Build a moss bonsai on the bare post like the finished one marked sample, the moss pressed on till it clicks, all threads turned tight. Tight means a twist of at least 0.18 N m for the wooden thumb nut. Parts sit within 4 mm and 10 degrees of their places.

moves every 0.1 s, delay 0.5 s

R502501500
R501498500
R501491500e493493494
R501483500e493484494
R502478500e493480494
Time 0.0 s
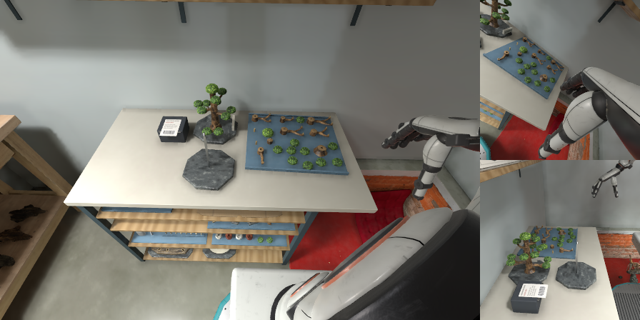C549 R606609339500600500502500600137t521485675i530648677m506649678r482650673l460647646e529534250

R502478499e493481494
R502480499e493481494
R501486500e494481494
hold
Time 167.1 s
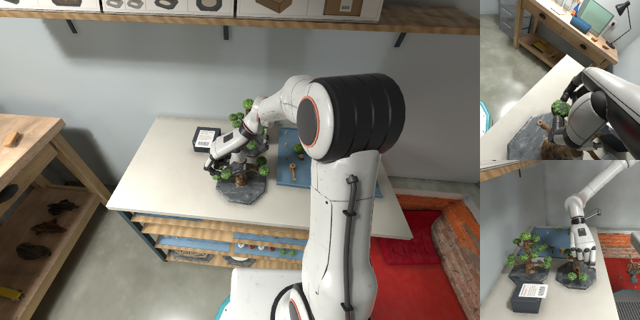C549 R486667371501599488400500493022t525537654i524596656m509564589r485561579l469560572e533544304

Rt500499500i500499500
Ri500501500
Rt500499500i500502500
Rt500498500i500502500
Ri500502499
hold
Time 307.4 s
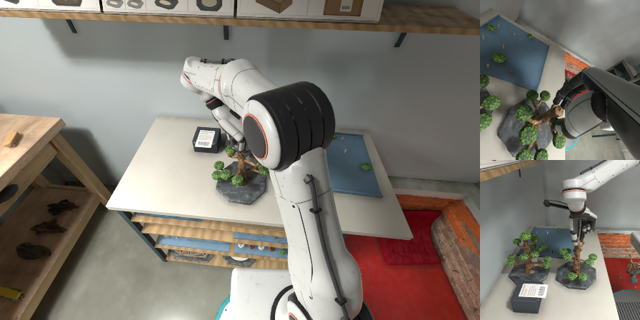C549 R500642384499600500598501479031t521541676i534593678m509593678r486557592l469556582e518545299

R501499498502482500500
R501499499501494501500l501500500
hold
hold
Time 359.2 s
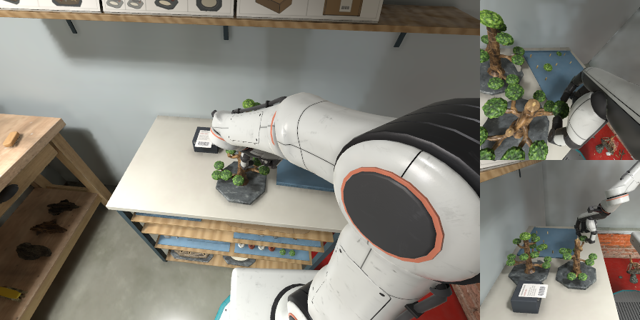C549 R515652375494599511588500548022t524537654i524596656m509564589r486561580l469559572e534533272

hold
hold
Rt500504499i500496499
Rt501500500i500499500
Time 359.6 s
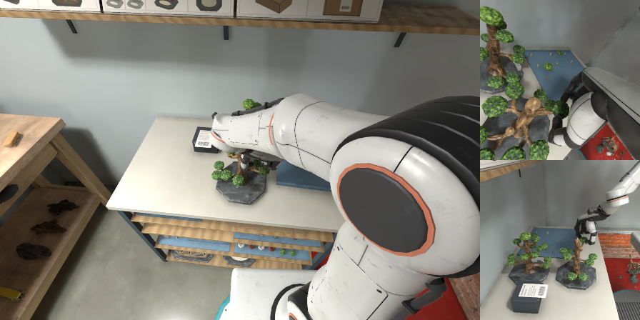C549 R515653375494599511588500548022t524537654i524596656m509564589r486561580l469559572e534533272

R501500500t500499500i500501500
Rt500498500i500502500
Rt499498500i500502500
R501499499
hold
Rm500498507r500498505l500499502
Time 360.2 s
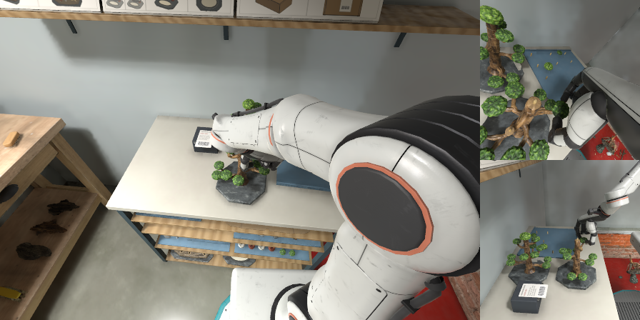C549 R515654375494599511588501548024t524535655i524597656m509564589r486561580l469559572e534533272

R501498499i500501500m500497510l501497508
R501495499m500497511r500496506l500498505
R501495499m499500509r500498507l501497505
R501497500m499501506r500499506l501498504
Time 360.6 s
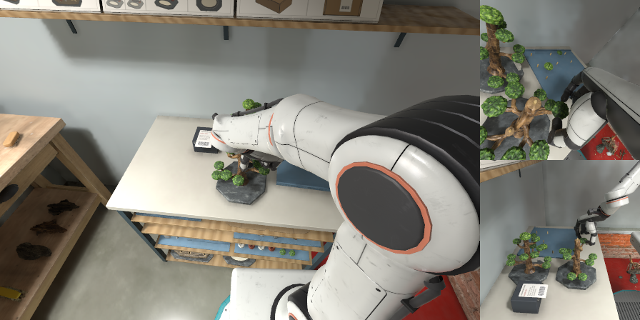C549 R515654375494599511588501548027t523534655i524599656m509564589r486561580l469559572e534533272

Rm500501504r500500506
Rr500500503
Rr500500503l501500502
Rt501507500i500495500l500501503
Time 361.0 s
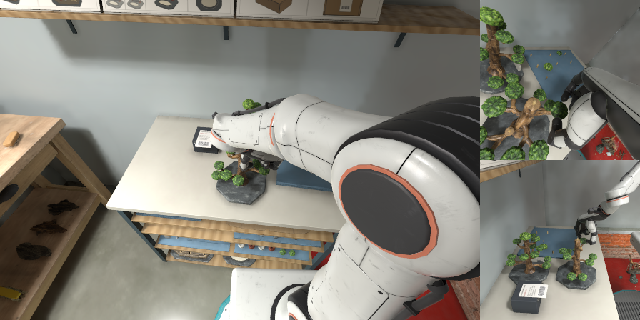C549 R515652375494599511588501548026t523533655i524600656m509560601r486557587l469556578e534533272

Ri501489500l500501502
hold
Rt500498500i500500499
R500500499t500505497i501495497m500500499r500500498l501501499
Rt501513495i502489495m500500496r500500496l501501496
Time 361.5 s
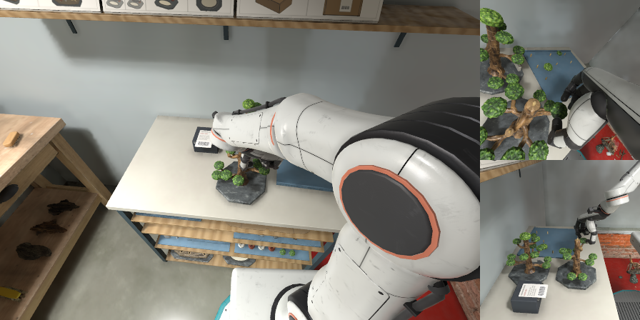C549 R515652375494599511588501548026t523533655i524600656m509561605r486557593l470554583e534533272

Ri502488496m500500495r500500496
Rt501514496i502486495m500500495r500500496l501500496
Rt501515495i502485494m500500495r500500496l500501497
Ri503485494m500500496r500500496l500501497
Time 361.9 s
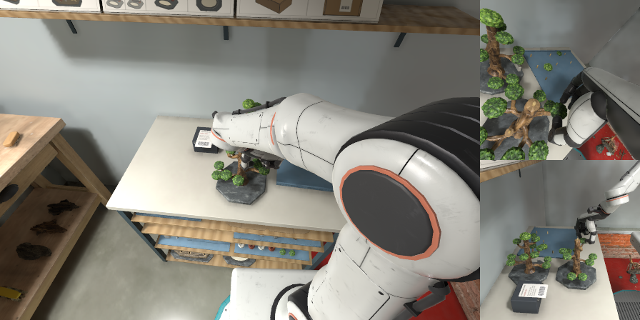C549 R515652375494599511588501548020t524537655i524594656m509561605r486557594l470555584e534533272

R501502499t502516494i503484493m500500496r500501496l500501497
R501503499m500500496r500501496l500501497
R501505499t502517494i503483493m500500496r500501496l500501497
R501507499
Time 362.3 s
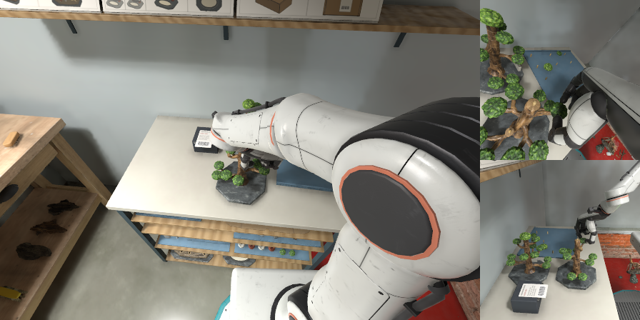C549 R515652375494599511588500548019t524538655i524594656m509562599r486557589l470556580e534533272

R501508499t502519494i503482493m500501497r499501497l500501497
R500510500
R500511500
R500513500t501519494m500502498r500502499
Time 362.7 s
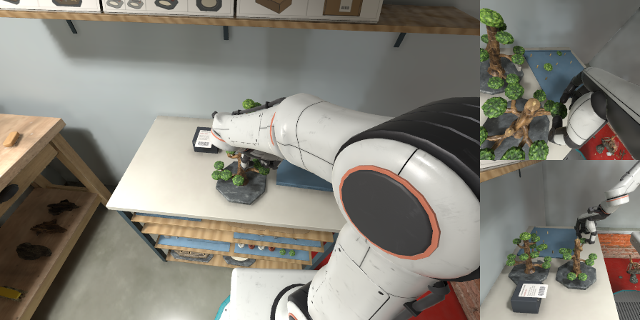C549 R515652375494599511588500548019t524538655i525594656m509562594r486558584l470558576e534533272

R500514500
hold
R500513499r499502499
hold
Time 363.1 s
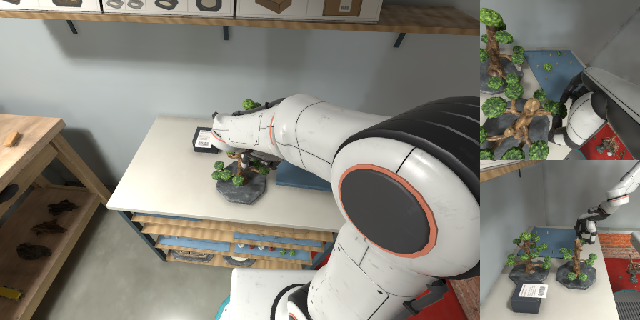C549 R515653375493599511588500548020t524538654i525594656m509563590r486558581l469559573e534533273

hold
R500510499t501510497i501491497r500500499
R500508499t500500501i500499500r500499500
Rt500499500i500501500
R500507499t500498500
Rt500497500i500502501
Ri500502501
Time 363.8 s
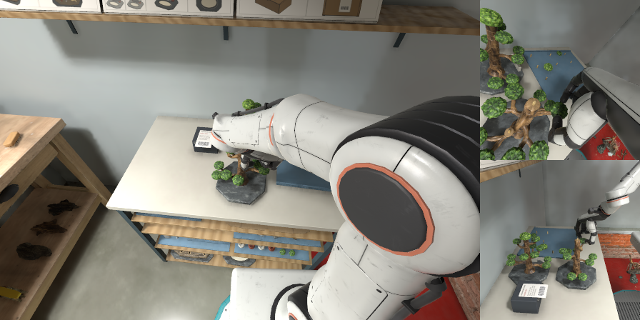C549 R515653375493599512588500548021t524537654i525594655m509564589r485561579l469559572e534533273

Rt500498501
hold
Rt500505501i498502501m500497517r500497514l501496512
Rt500504500i499500501m500497516
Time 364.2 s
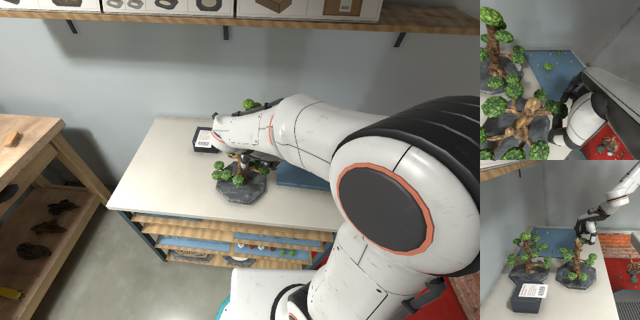C549 R515654375494599511588500548023t524536654i525596654m509564589r486560580l469559572e534533273

Rt500505499i499498500m500499509r500499508l501498507
Rm500501497r500501497l501501498
Rm500500495r500500496
Rm500500496r500500496l501501496
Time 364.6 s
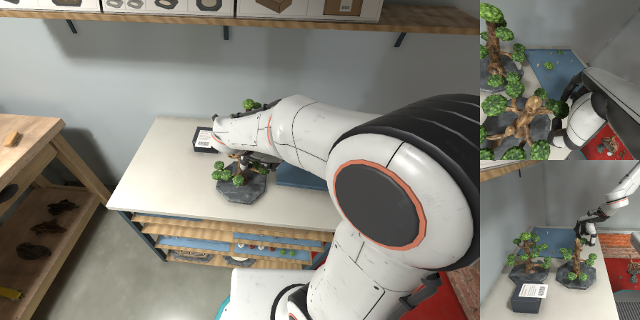C549 R515655375494599511588501548027t524533655i525598655m509564589r486560580l469559573e533533273

Rm500500496r500501496l500501497
Rl500501497
R501498500m500501497r500501497l500501498
R501497500r500501498
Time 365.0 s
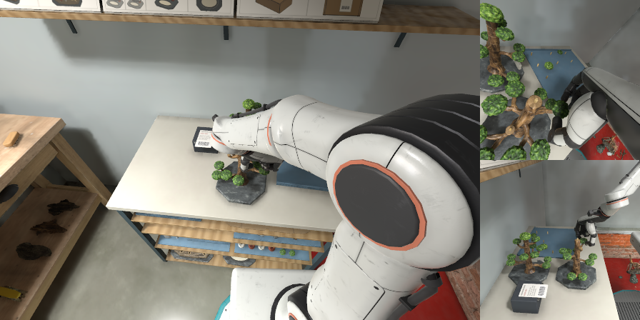C549 R515655375494599511588500548023t524536655i524598656m509562600r486558589l470556581e533533273

R501496500
R501495500
R501494499
R502495499t500503499
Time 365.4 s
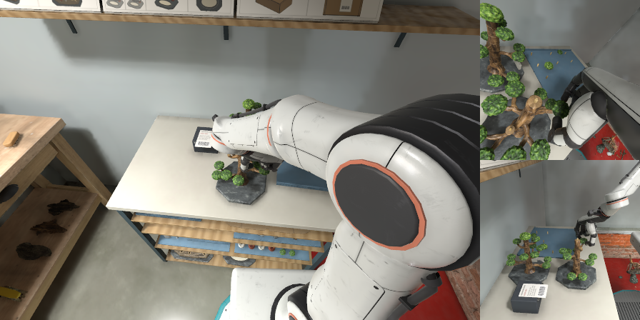C549 R515655375494599511588500548023t524536655i524598656m509562595r486558585l469557577e533533273

R501496499
Rt500502500i500499500
hold
Rt500502500i500499500
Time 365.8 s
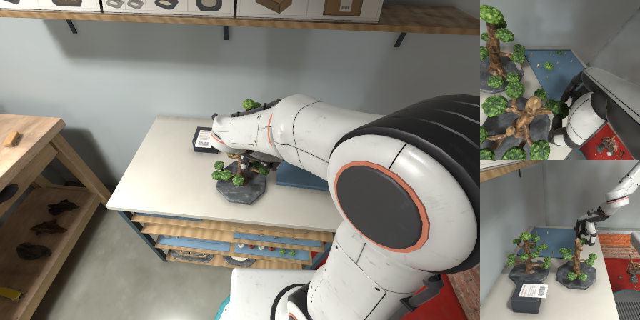C549 R515653375494599511588500548022t524537654i524598656m509563594r486559584l469558576e534533272

Rt500502499i500499500
hold
R502498500t499500500i500501501m500499502r500500502l501499502
R502495500t499496502i499504502m500499507r500499507l501498504
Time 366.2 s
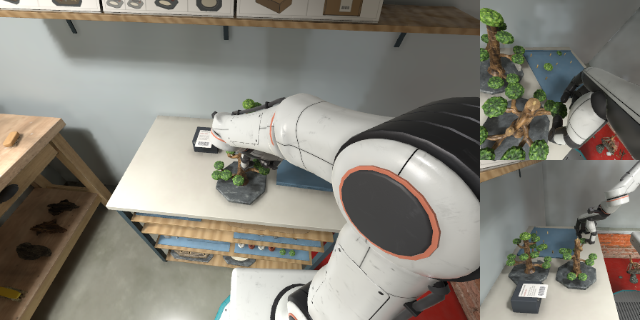C549 R515652375494599511588500548020t524539654i524596656m509563594r486559584l469558576e534533272

R501491499t499493502i499506502m499499510r500499505l501497505
R503488501t499493501i499505502m499500508l501498504
R517486512m500500505r500500503l500500503
R532485524500501500500l500500502
R541487530500502500500m500500501r500500503l500500502
R544490532501502500500r500499502l500500502
R547490535501502499500t500501500r500499502
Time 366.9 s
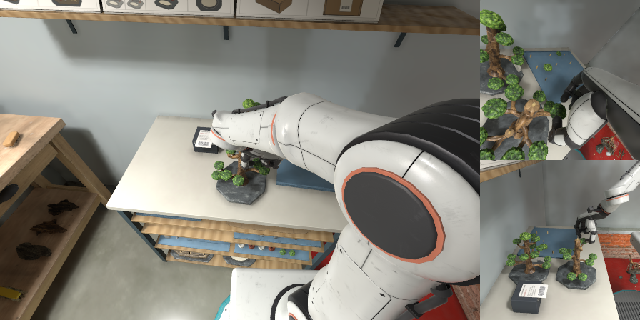C549 R515650375494599511588500548026t523534656i523600658m509562603r486558589l470555581e535533270

R548490536501503499500
R550492537501503499500
R551495537501502499500
R550500538502503499500
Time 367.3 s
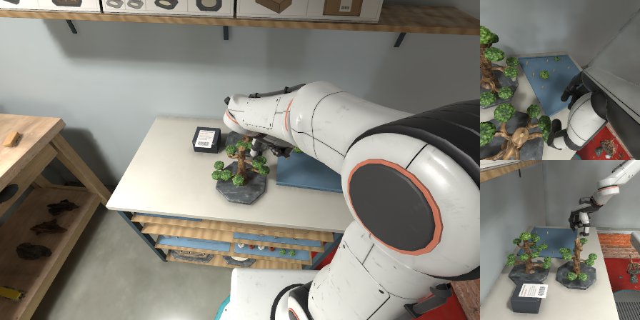C549 R529644386493599510588501547030t523530657i523602658m509562606r486558592l470555583e536533274

R551507539502503499500
R548516536501503499500
R548523535
R544530533502502499500
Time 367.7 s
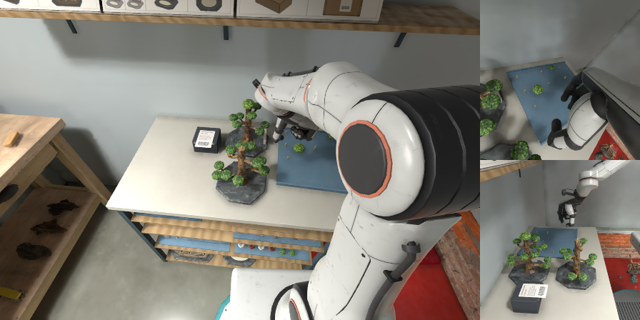C549 R550641402493599510590502544030t523531657i523602658m509562606r486557594l469555585e538536285

R542535532502503499500
R541537530502503498500
R542538530502503498500
R541539531502503499500
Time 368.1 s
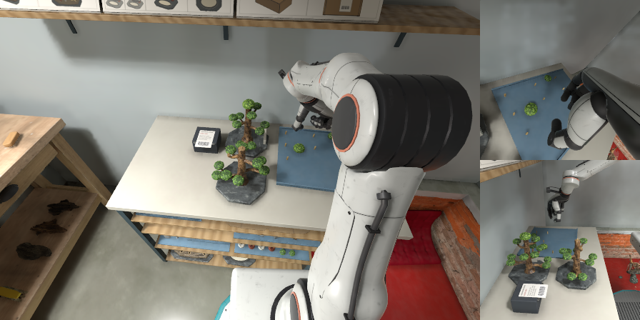C549 R571645419494599510591502541030t523531657i523602658m509562606r486557594l469555585e544543302

R541539531502503499500
R540539530
R537536528502502499500
R529528522502503499500
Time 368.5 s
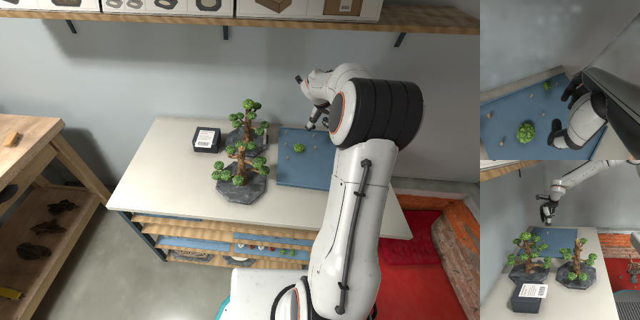C549 R589660434494599510593502537030t523531657i523602658m509562606r486557594l469555585e551556319

R519519515
R510509508
hold
hold
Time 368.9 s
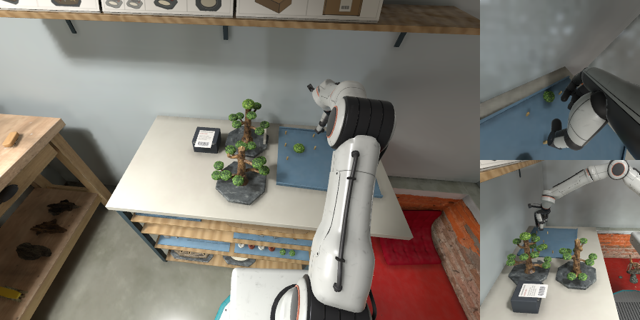C549 R607677448494599510594502535030t523531657i523602658m509562606r486557594l469555585e560577334

hold
R499500499
hold
R501502501
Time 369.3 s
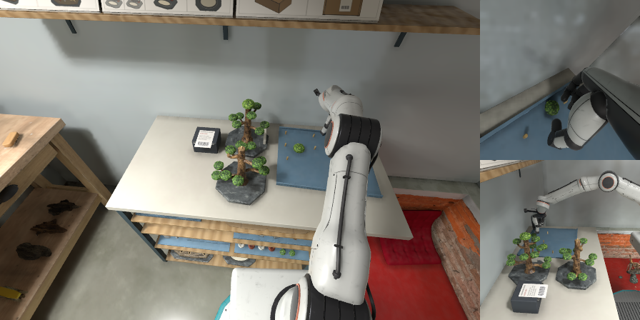C549 R614684454495599511595501533030t523531657i523602658m509562606r486557594l469555585e563585337

R505508505
R508515507
R507520507
R504520505
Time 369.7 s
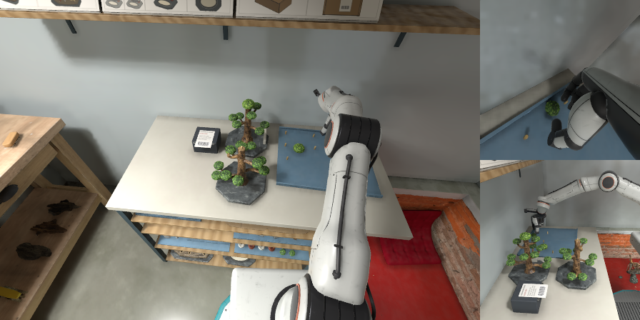C549 R614684454496599511595501532030t523531657i523602658m509562606r486557594l469555585e562585337

R502516501
R501510499
R500506499
R499504499i500501500
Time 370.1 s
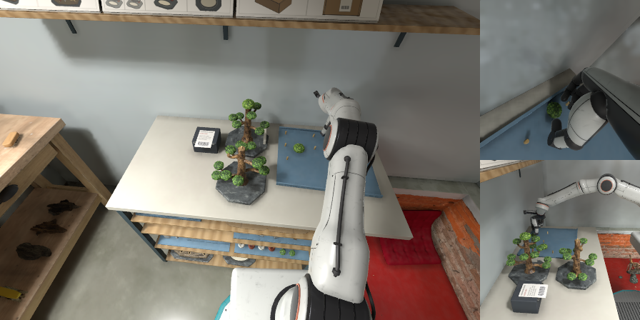C549 R616689457495599511595501533030t523531657i523602658m509562606r486557594l469555585e564593340

R499504499
hold
hold
Rt501503499i500498499
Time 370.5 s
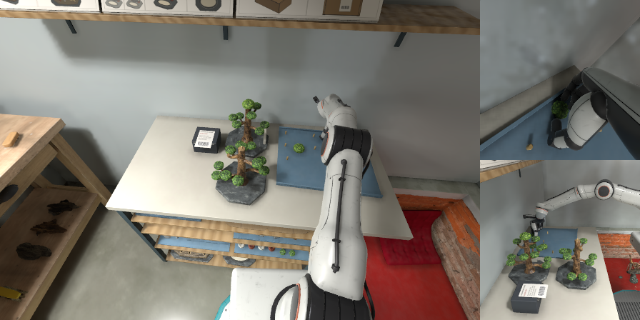C549 R617695458496599512595500533029t523531656i523601658m509562606r486557594l469555585e565597341

Rt502505499i501496499
hold
Rt501503500i501495500
Rt500505500i500495500
Rt500501500i500499500
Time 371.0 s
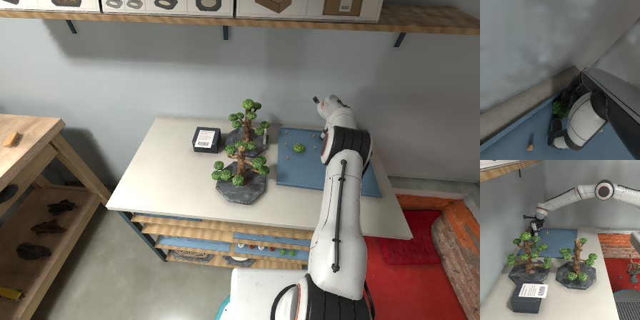C549 R617696458496599512595500532029t522531656i523602657m509562606r486557594l469555585e565597341

Rt500503499i500498499m500500497r500500497l501501498
R499502498500500500500t500503499m500499495r500500496l501501496
Rt500504499i500497499r500500496
Rm500500495r500500496l501501496
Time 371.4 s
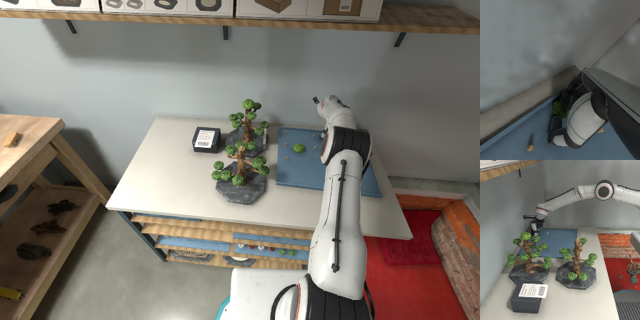C549 R617696458496599512595500533023t524536655i524597656m509562606r486557594l469555585e565597341

Rm501500495r500500496l501501496
hold
Rm500500496r499501496l500501497
R499499498t501504499i501496499m500501496l500501497
R497488496t501507498i501493498r499501497l500501497
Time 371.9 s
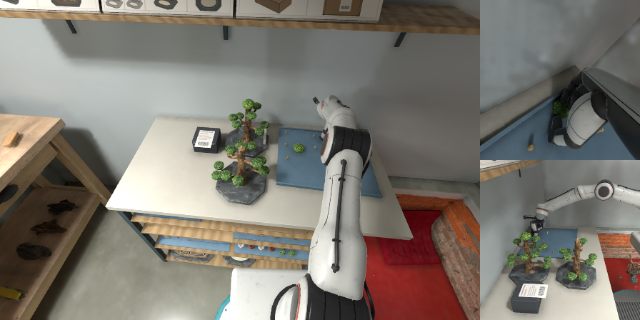C549 R617696458496599512595500533022t524536654i524597656m509561601r486557590l470556581e565597341

R493474492500502500500m500501497r500501497l500501497
R483464481500506500500t500507498m500501497
R472464469499510500500m500501497r500502498l500501498
R464464462499513500500m500501498r500502498
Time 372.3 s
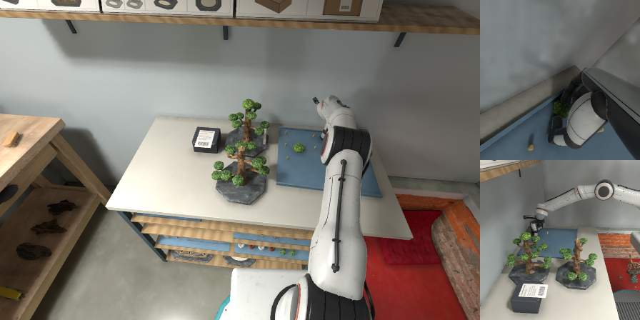C549 R617696458496599512595500533022t524536654i524597656m509561595r486557585l470557577e564597341

R460465458499514500500
R459466456498514500500m500501499r499502498
R460466457498515501500
R460466457498515501500
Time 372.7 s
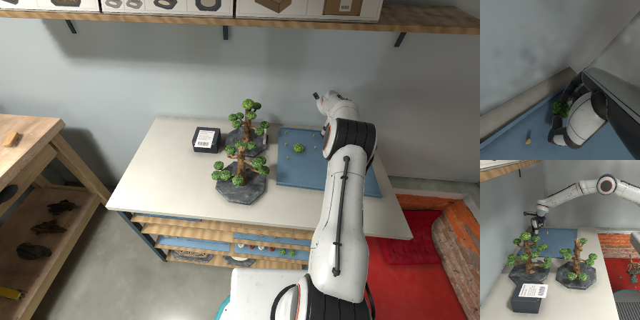C549 R612686452496599513596500527022t524537654i524596656m509563591r486558581l469559573e560581336

R460466456497514501500
R460466457497514501500
R459466457498515501500
R460467457497514501500
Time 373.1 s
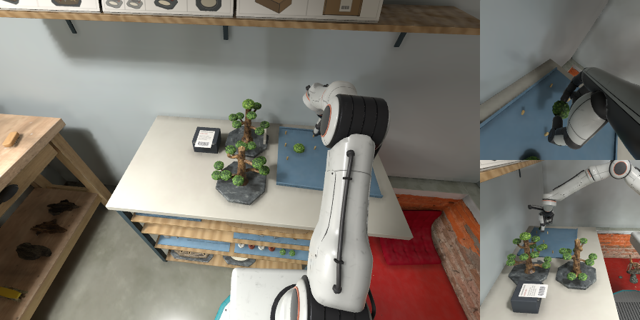C549 R596670434500599515600500506022t524537654i524596656m509564589r486561580l469559572e549561324

R459466456497514501500
R458467457498515501500
R456468459498515501500
R452473463497514501500
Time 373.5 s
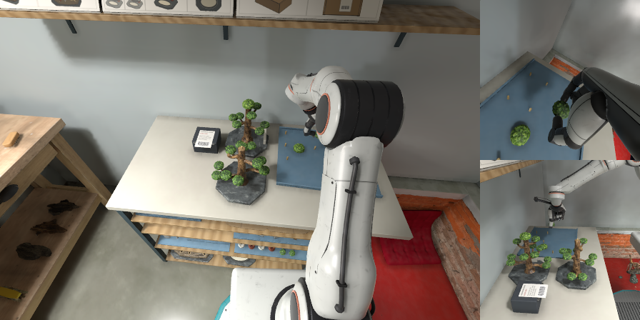C549 R579656415502599515599500484022t524537654i524596656m509564589r485561579l469559572e541549311

R447479466497514502500
R441487472498515501500
R438495480498514501500
R435502487498514502500
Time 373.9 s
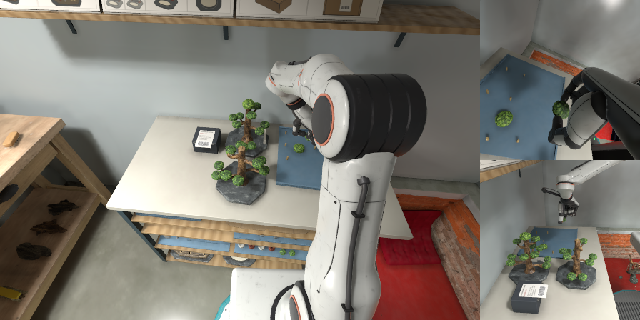C549 R562641396505599514593500463022t524537654i524596656m509564589r485561579l469559572e536541298

R436507491498514502500
R441509494499513501500
R442510495499513502500
R445509495499512502500
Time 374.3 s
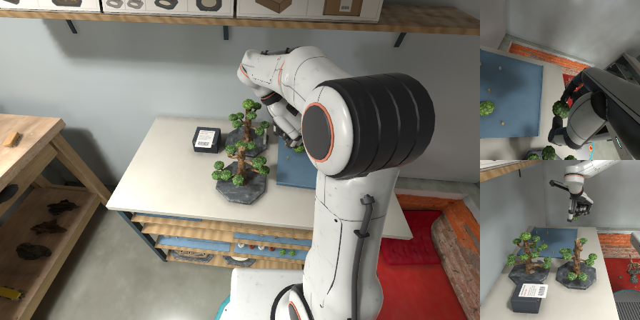C549 R538633383508599512583500444022t524537654i524596656m509564589r485561579l469559572e529541296

R447508495500511502500
R454507496500509502500
R467505497500507502500
R483502498
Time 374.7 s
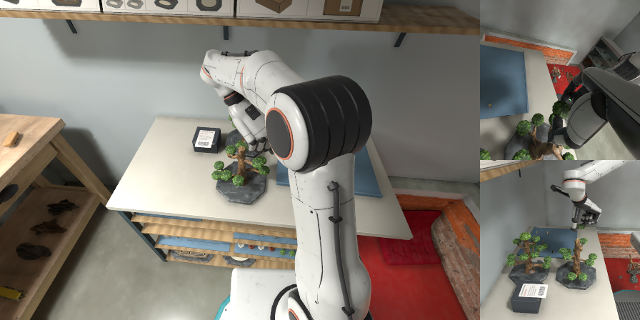C549 R511636379511599509570499428022t524537654i524596656m509564589r485561579l469559572e519547304

hold
R500499499
hold
R501500500500500501500
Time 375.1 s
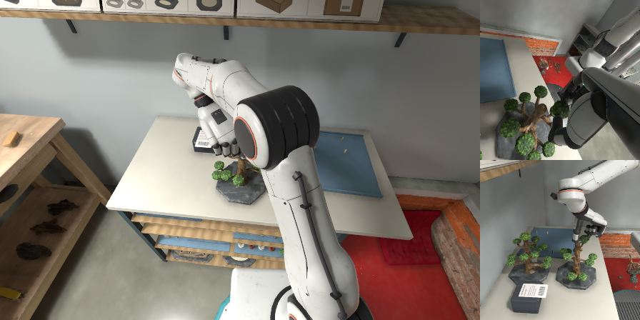C549 R490639377512599507558499418022t524537654i524596656m509564589r485561579l469559572e511555310

R502502502
R503504505
R504506509
R505507510
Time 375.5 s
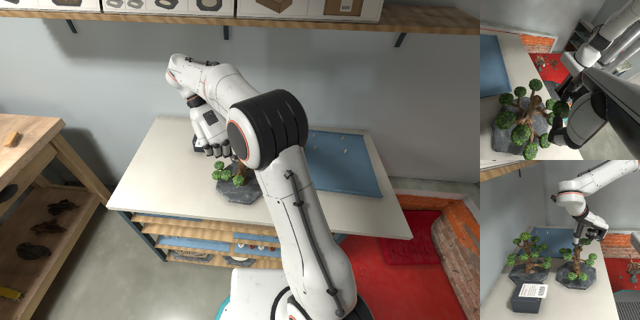C549 R487640376511599507556500417022t524537654i524596656m509564589r485561579l469559572e510555311

R504506506
R502504501
R501503499
R500503499
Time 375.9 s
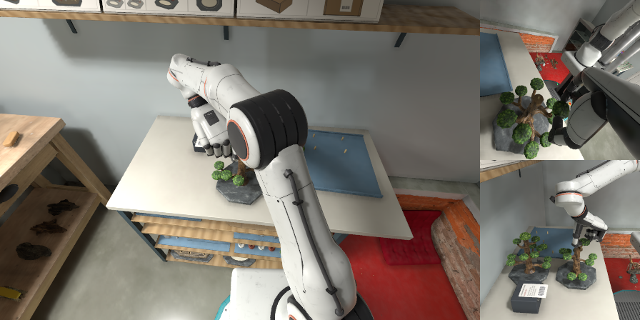C549 R488641378510599507556500417022t524537654i524596656m509564589r485561579l469559572e510557313

R500503498
R501504498
R501503499
R501502499
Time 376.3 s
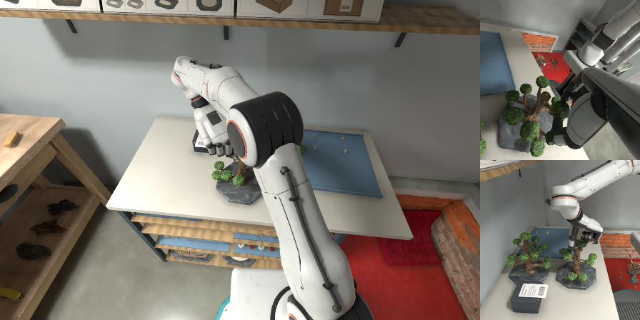C549 R489644381510599507556500417022t524537654i524596656m509564589r485561579l469559572e510559314

R501501499
hold
hold
hold
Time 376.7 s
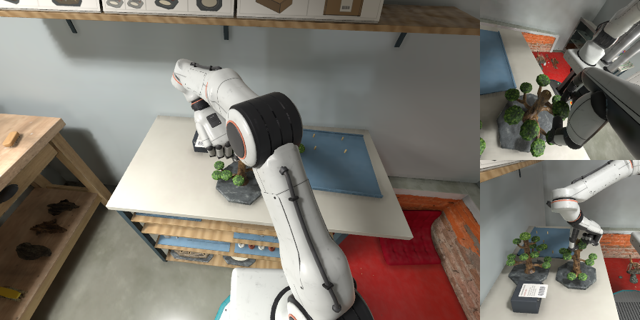C549 R489646381510599507556500417022t524537654i524596656m509564589r485561579l469559572e510559315

hold
hold
R501499498
hold
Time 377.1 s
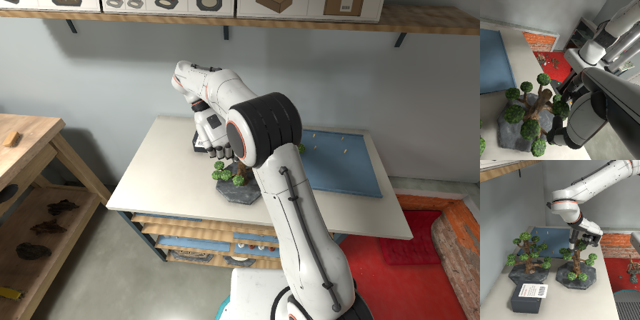C549 R489647381510599507556500417022t524537654i524596656m509564589r485561579l469559572e510559315

hold
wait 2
Rt501504499i501497499
Rt500499500i500499500
Ri500501500
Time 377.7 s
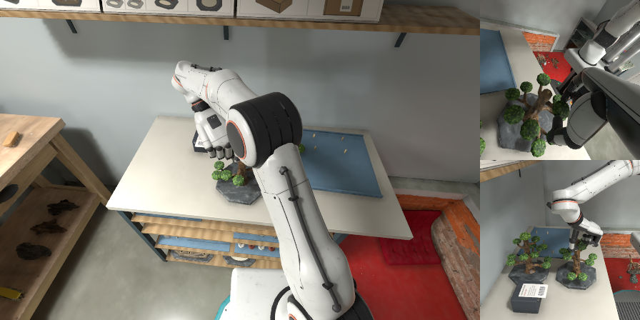C549 R489647381510599507556500417022t524537654i524596656m509564589r485561579l469559572e510559315

Rt499498500i499502500
Rt500498500i500502500
hold
Rt500499500m500499502r500499502l500499502
Rt500499500i500501500m500499508l500500504
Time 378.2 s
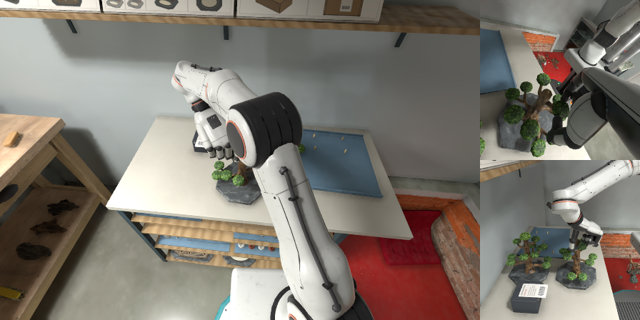C549 R489647381510599507556500417024t524536654i524597656m509564589r485561579l469559572e510559315

R502497499m500499508r500497508l500498504
R502494499m500500509r500498505l501497508
R501494499m500499508r501496506l501498505
Rm500499507r501497505l501500504
